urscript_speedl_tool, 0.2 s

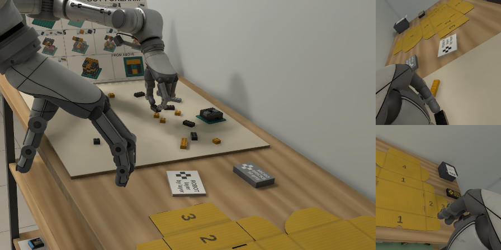R -117 318 599, 0 100 0, 100 0 -2, 104, tips 9 -10 133, 25 112 135, 7 113 135, -11 113 131. L -43 526 1352, -1 100 -3, -57 2 82, 13, tips 16 -30 122, 18 -70 124, 7 -47 72, -11 -44 64. Base. Camera 598, 3 39 92, 100 -8 0

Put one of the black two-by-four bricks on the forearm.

speedl(in_tool([0.001, 0.002, 0.001, 0.00, 0.00, 0.00]), a=5) # right
rq_move(0) # right
set_thumb([0.000, 0.000, 0.000]) # right
set_index([0.000, 0.000, 0.000]) # right
set_middle([0.000, 0.000, 0.000]) # right
set_ring([0.000, 0.000, 0.000]) # right
speedl(in_tool([-0.263, -0.029, -0.006, 0.00, 0.10, -0.11]), a=5) # left
rq_move(255) # left
set_thumb([0.000, 0.000, 0.000]) # left
set_index([0.000, 0.000, 0.000]) # left
set_middle([0.000, 0.000, -0.008]) # left
set_ring([0.000, -0.001, -0.007]) # left
set_base([0.000, 0.000, 0.00])
